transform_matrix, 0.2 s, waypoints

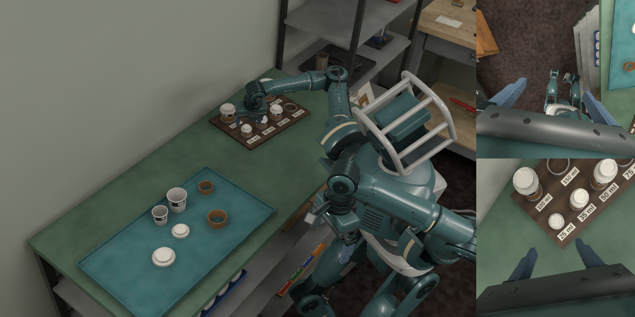R 169 -631 133, -9 -34 -94, -97 26 0, 75. L 378 176 428, 0 0 -100, 0 -100 0, 110. Base. Camera 952 791 1422, -34 -65 -67, -90 44 2
right matrix: -0.241 -0.967 -0.087 0.169 -0.907 0.256 -0.335 -0.631 0.346 -0.001 -0.938 0.133; gripper: 0.075
left matrix: 1.000 0.001 0.001 0.378 0.001 -1.000 0.000 0.176 0.001 0.000 -1.000 0.428; gripper: 0.110
base: 0.000 0.000 0.000

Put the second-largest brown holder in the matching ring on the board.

right matrix: -0.235 -0.969 -0.080 0.206 -0.916 0.248 -0.315 -0.589 0.325 -0.001 -0.946 0.132
left matrix: 1.000 0.000 0.001 0.377 0.000 -1.000 0.000 0.176 0.001 0.000 -1.000 0.428
